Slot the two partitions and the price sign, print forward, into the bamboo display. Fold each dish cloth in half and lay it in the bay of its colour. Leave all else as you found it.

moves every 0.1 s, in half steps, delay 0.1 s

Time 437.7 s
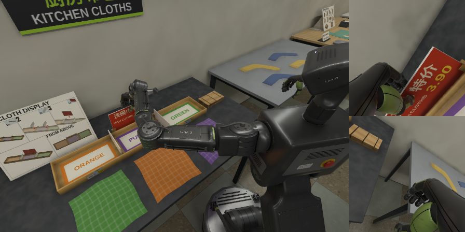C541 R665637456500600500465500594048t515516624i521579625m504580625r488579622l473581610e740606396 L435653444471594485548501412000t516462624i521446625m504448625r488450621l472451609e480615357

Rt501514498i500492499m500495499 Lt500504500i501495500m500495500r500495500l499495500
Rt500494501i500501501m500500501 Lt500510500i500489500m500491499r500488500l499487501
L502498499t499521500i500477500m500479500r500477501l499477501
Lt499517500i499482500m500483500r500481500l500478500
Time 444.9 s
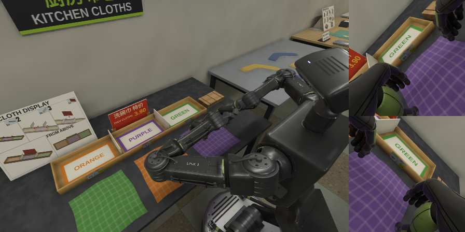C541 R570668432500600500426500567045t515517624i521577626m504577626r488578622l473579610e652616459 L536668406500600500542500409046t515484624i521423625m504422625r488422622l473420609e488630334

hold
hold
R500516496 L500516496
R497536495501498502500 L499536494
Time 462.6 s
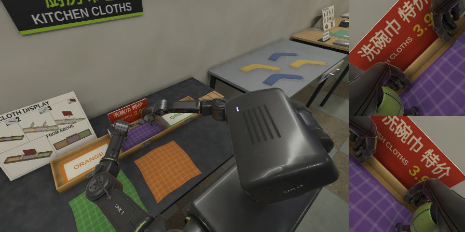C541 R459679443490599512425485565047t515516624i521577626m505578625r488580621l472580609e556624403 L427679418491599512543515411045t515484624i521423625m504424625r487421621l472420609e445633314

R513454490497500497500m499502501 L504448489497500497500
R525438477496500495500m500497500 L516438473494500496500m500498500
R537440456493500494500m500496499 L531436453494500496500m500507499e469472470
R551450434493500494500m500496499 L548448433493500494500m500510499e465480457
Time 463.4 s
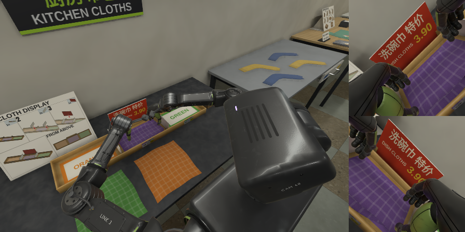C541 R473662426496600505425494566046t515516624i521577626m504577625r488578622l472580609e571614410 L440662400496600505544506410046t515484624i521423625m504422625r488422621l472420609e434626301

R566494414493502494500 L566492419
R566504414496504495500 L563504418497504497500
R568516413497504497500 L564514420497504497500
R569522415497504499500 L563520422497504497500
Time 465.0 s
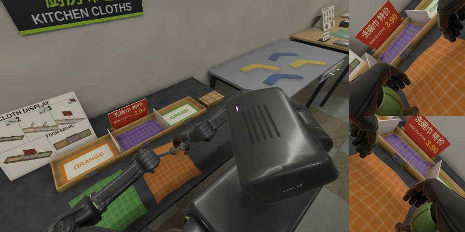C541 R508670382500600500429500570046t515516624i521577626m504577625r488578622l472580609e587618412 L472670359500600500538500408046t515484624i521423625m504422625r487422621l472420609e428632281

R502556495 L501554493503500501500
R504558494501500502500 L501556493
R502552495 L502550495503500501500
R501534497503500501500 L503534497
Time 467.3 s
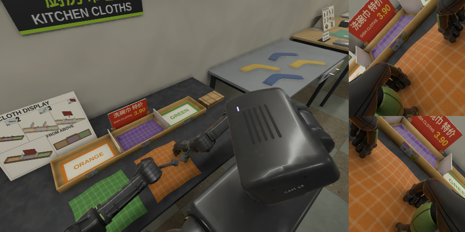C541 R508684381499600501429498570043t514516624i521574626m504575625r488575622l472578609e587627410 L473684358499600502538502407043t515484625i521426625m504425625r487425622l472424609e430640277

R494502505t501501500i500494500m500495500r500494500l500496500 L496502506t501498500i500505500m500505500r500505500l500506500
R494502507i500494500m500495500r500494500l500495500 L497502508t500499499i500505500m500505500r500505500l500506500
R494502507t501502500i500493500m500495500r500494500l500495500 L495502509i500505500m500505500r500505500l500506500
R494502507t501503500i500493500m500495500r500494500l500495500 L495502509i500505500m500505500r500505500l500505500
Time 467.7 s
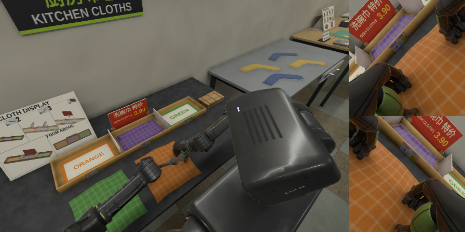C541 R507684382499600501429498570040t514513625i521568626m504569625r488568622l472572609e586627410 L472684359499600502538502408040t514487625i521432625m504431625r488431622l472432609e430640277

R494502505t501503500i500493500m500495500r500494500l500495500 L496502506t501497500i500505500m500505500r500505500l500505500
R495502504i500493500m500495500r500494500l500495500 L496502506i500505500m500505500r500505500l500505500
R495502504i500492499m500495500r500494500l500495500 L496502506i500505500m500505500r500505500l500504500
R495502504i500492499m500495500r500494500l500494500 L497502508i500505500m500505500r500505500l500505500
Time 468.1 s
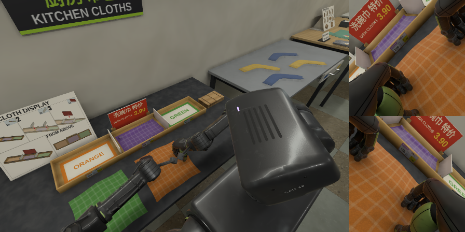C541 R505684383499600502429498570033t515513625i521560626m504562625r488560622l472566609e586626410 L471684360499600502538502408036t514489624i521439625m504438625r488437622l472438609e431640278

R497502503i500492499m500495500r500494500l500494500 L497502508i500505500m500505500r500505500l500504500
R496502506i500493500m500494500r500494499l500494500 L496502506i500505500m500505500r500505500l500504500
R496502506i500493499m500494500r500494499l501494500 L496502506i500505500m500505500r500505500l500505500
R495502504i500493499m500494500r500495500l501494500 L496502506i500505500m500505500r500505500
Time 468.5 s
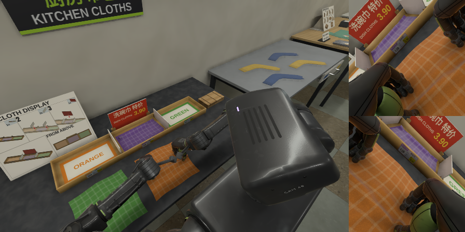C541 R504684384499600502429498570027t515512625i521552626m504556626r488553622l472558609e586626410 L471684362499600502538502407029t515489624i521445625m504444625r487444622l472443609e431640279

R495502504m500494500r500496500l500494500 L496502506i500505500m500505500r500505500l500505500
R495502504m500494499r500497500l500494500 L496502506i500505499m500505500r500505500l500505500
R497502503t500511499m500499499 L496502506i500504499m500505500r500505500
R497502503t501516499i500498499m500499499 L496502506t500489500i500501500m500500499r500504500
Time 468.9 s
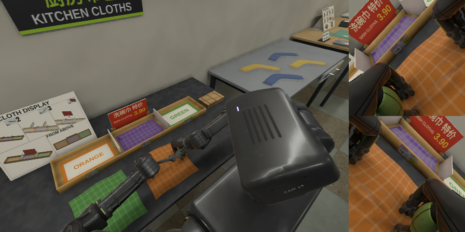C541 R503684385499600502429498570020t515512625i521545624m504549625r488548622l472551610e585626410 L470684363499600502538502407023t515489624i521452625m504450625r487450622l472450609e431640280

R496502506t501521498i499496499m500498499 L496502506t501484499i499502499m500500499
R495502509t501520497i499496498m500497499 L497502508t501478498i499506498m500502499
R493502510t501518497m501495499 L497502508t501479497i499506497m500504499
R494500507i500499500 L497502508t501483497i500503499m500505499
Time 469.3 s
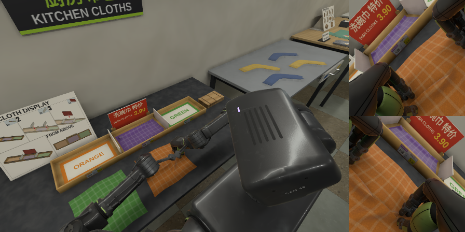C541 R503685386499600501429498570003t515526624i520542622m504547624r488547621l472549610e585626410 L470684364499600502538502408008t515478624i520458623m504452624r487453622l472451609e431640280

R502500499500500500500 L502498499500500500500t501488498
Lt501490498
Rt501509498 Lt501492498
Lt501493498
hold
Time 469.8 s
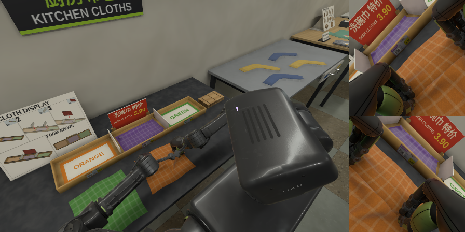C541 R502685386499600501429499570000t515530623i521544623m505545624r488547621l472549610e585626410 L470684365500600501538501408000t515468623i521456624m504456623r487453622l472451609e431640281

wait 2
Rt501508498
hold
R502498499 L500498500
R502494499 L500494500
hold
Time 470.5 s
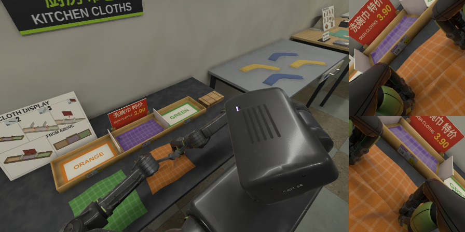C541 R502684386499600501429498570000t515531623i521544623m505545624r488547621l472549610e585626410 L470684364499600501538502408000t515468623i521456624m504456624r487453622l472451609e431640281

L502494499
R502496499
hold
R502486499 L501488497
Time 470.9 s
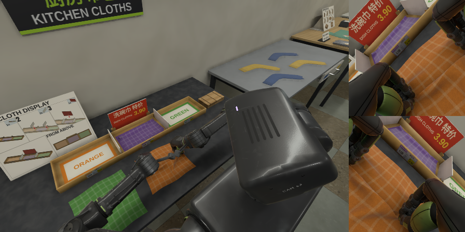C541 R502684386499600501429499570000t516534623i520543623m505545624r488547621l472549610e585626410 L470683365499600501538502408000t514467623i521455624m504456623r487453622l472451609e431640281

R502472499 L501472497
R500450500 L498450501
R502432504499500498500 L496434502497500499500
R503436505 L496438502
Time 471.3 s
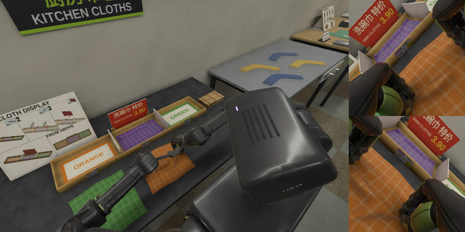C541 R503678386499600501429498570000t515534623i521544623m505545624r488547621l472549610e585623411 L469678365499600502538502408000t514467622i521455624m504456623r487453622l472451609e430637281

R502450504497500499500 L496452502
R501470502 L496470500
hold
hold
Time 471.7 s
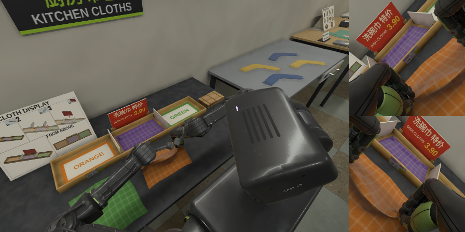C541 R503668388500600500429500570000t515534623i521544623m505545624r488547621l472549610e586616412 L469668365500600500538500407000t514467622i521455624m504456623r487453622l472451609e429632283

L502498499
hold
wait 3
R500476500 L500478500
R499452503 L498452501e493468510
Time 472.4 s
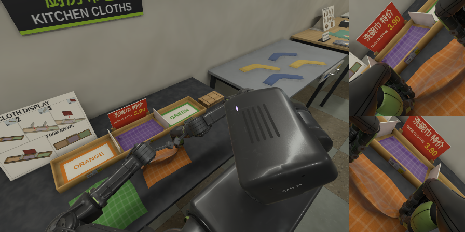C541 R503667388500600500429500570000t515534623i521544623m505545624r488547621l472549610e586616412 L468667365500600500538500408000t514467622i521455624m504456623r487453622l472451609e429632283

R491426513 L493426510500498500500
R481410526500496500500 L486410522498496501500
R469408543500492500500 L476410538498494501500
R464422554500492500500 L471422547500494500500
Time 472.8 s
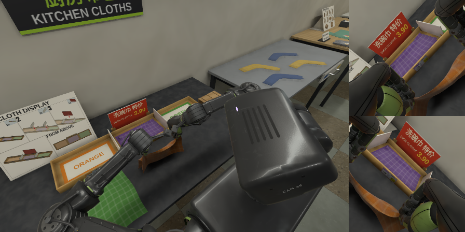C541 R500651392500600500428500569000t515534623i521544623m505545624r488547621l472549610e586609412 L466651369500600500540500408000t514466622i521455624m504456623r487453622l472451609e428624288

R466442551500494500500 L473442541500494500500
R476462538501494502500 L480462529500494500500
R489478518 L491480513
L497492503
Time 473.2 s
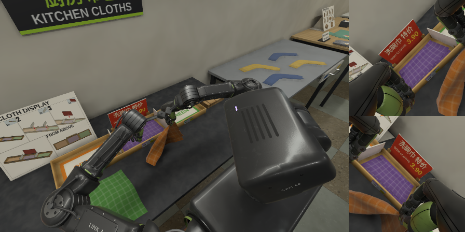C541 R493640402500600500424500565000t515534623i521544623m505545624r488547621l472549610e584603412 L461640377500600499544500410000t514465622i521456623m504456623r487453622l472451609e430617295

Li499501499m500497500r500496500l500499500
Li499500500l500496500
hold
Lt501500501i500499500m500498501
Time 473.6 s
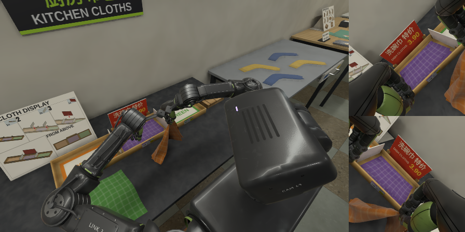C541 R493640402500600500424500565000t515534623i521544623m505545624r488547621l472549610e584603412 L460640377500600500544500410000t514465622i520454624m504454623r487450622l472448609e430617295

Lt501500502i501496501m500496502
L503500497t501499502
Lt501496501m500498501
Lt501495500
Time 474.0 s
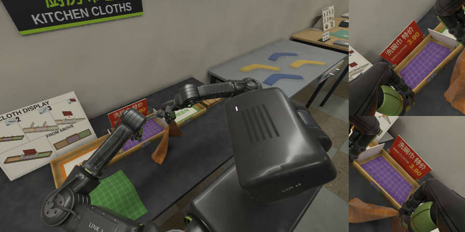C541 R493640402500600500424500565000t515534623i521544623m505545624r488547621l472549610e584603412 L461640377500600500544500410000t514465624i521454624m504450625r487449622l472447609e430617295

Lt501494500
Lt501494500
Lt501494500
Lt501496499i500499500m500501500
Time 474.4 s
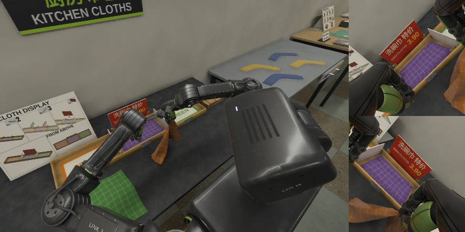C541 R493640402500600500424500565000t515534623i521544623m505545624r488547621l472549610e584603412 L460640377500600500544500410000t514462625i521452625m504450625r487449622l472447609e430617295

Li500499500
hold
hold
Lt501496499
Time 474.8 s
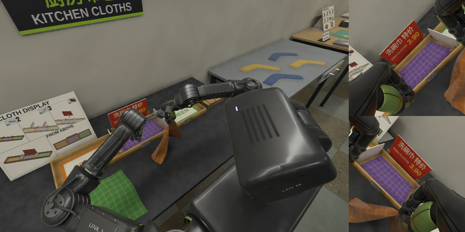C541 R493640402500600500424500565000t515534623i521544623m505545624r488547621l472549610e584603412 L460640377500600500544500410000t514461625i521452625m504450625r487449622l472447609e430617295

hold
hold
hold
hold
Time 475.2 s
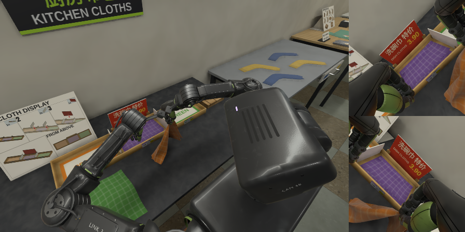C541 R493640402500600500424500565000t515534623i521544623m505545624r488547621l472549610e584603412 L460640377500600500544500410000t514461625i521452625m504450625r487449622l472447609e430617295

hold
hold
hold
hold
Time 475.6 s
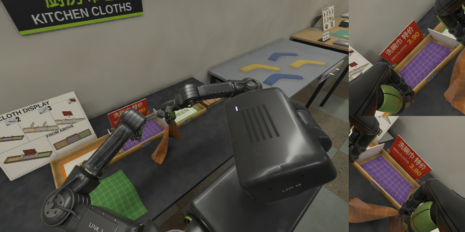C541 R493640402500600500424500565000t515534623i521544623m505545624r488547621l472549610e584603412 L460640377500600500544500410000t514461625i521452625m504450625r487449622l472447609e430617295

hold
Lt501497499
hold
hold
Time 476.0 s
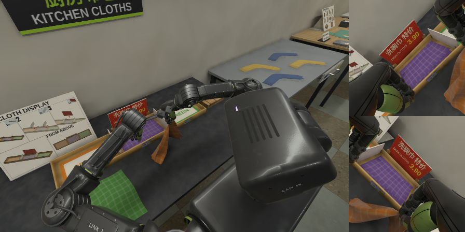C541 R493640402500600500424500565000t515534623i521544623m505545624r488547621l472549610e584603412 L460640377500600500544500410000t514461625i521452625m504450625r487449622l472447609e430617295

Lt501496499
hold
hold
hold
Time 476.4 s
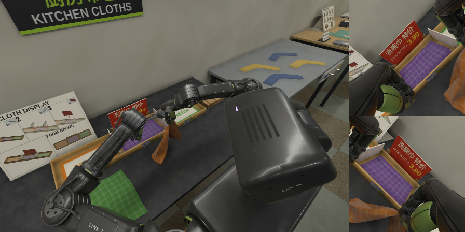C541 R493640402500600500424500565000t515534623i521544623m505545624r488547621l472549610e584603412 L460640377500600500544500410000t514461625i521452625m504451625r487449622l472447609e430617295

hold
hold
hold
hold
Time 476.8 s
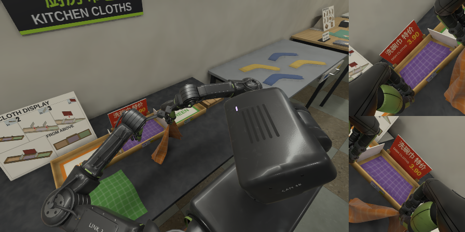C541 R493640402500600500424500565000t515534623i521544623m505545624r488547621l472549610e584603412 L460640377500600500544500410000t514461625i521452625m504451625r487449622l472447609e430617295

hold
Li500498500
Lt501497498
hold
Lt501496498
Li501499500
hold
hold
hold
Li500498500
Li500498500
Li500498500
Li500498500
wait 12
Li501498500
Lt500496499
hold
hold
Lm500500499
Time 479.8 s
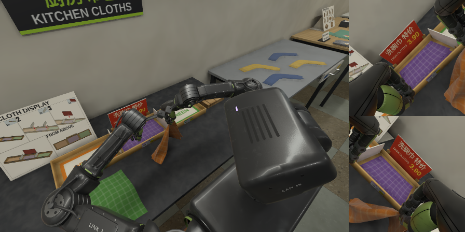C541 R493640402500600500424500565000t515534623i521544623m505545624r488547621l472549610e584603412 L460640377500600500544500410000t513461624i522452625m504450625r487449622l472447609e430617295

hold
hold
hold
hold
hold
hold
hold
hold
hold
hold
hold
Li500498500
hold
Lt501496499
Li500498500
hold
hold
hold
hold
hold
hold
Lt501497499
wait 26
R499496498 L501498497503500497500t501497499i501496500r500499500
R499492498 L501498497506500493500t501505500i501489502m500492501r500492501l499493501
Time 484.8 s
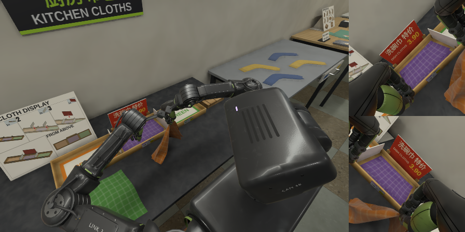C541 R493640402500600500424500565000t515534623i521544623m505545624r488547621l472549610e584603412 L461640377500600500544500410000t513461624i521452625m504450624r487449622l472447609e430617295

R501488497 L498500496510500489500t500517501i501477503m500482502r500482501l499483502
R501484497 L497500495512500483500t500524501i501470501m500479501r500479500l500479501
R501482497 L497502495515500480500t500519500i500479499r501487499l500485500
R502480499 L497502495519500478500i499489497m500488499r500490499l501489498
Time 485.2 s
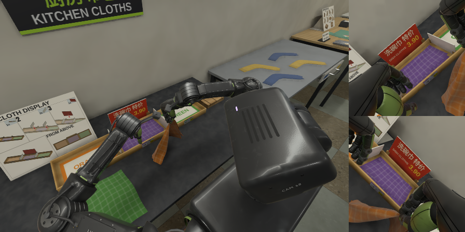C541 R493637402499600500424500565000t515534623i521544623m505545624r488547621l472549610e584602412 L461640377510599507544502410035t514480625i522428627m504431626r487430622l471428611e428620291

R502480499 L497504495519500478500i499497499r500493499
R501480497 L499504494518500476500t501500500l501496499
R501480497 L499504494518498476500r500498500e496524453
R502480499 L497504495518498476500
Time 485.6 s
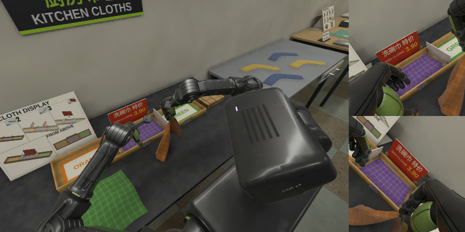C541 R493634402500600500424500565000t515534623i521544623m505545624r488547621l472549610e584600411 L461641376527594520545507411048t514485624i521421626m504423625r488422621l472420609e427626282

R502480499 L497504495519500478500i500501499
R502480499 L499506494519500478500
R502478499 L500504496518500476500
R502480499 L498504496518500476500
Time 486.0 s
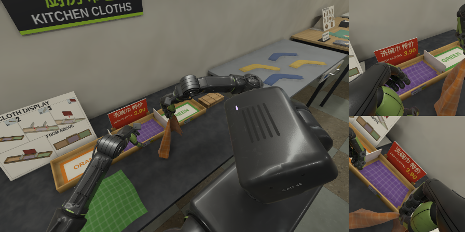C541 R493629402500600500424500565000t515534623i521544623m505545624r488547621l472549610e583598411 L461642376542585533547511412047t515485624i521423625m504422625r488422622l473420609e427632272

R502480499 L498506496519500478500
R502480499 L500506496519500478500
R502480499 L500504496517500479500
R502484499 L500504496513500481500
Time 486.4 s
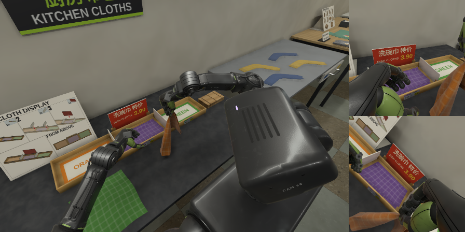C541 R493626402500600500424500565000t515534623i521544623m505545624r488547621l472549610e583596411 L461643376556571543548514414047t515485624i521423625m504422625r488422622l473420609e428637264

R502488499 L501504497511500486500
R502492499 L502502499507500492500
R502494499 L502500499505498496500
hold
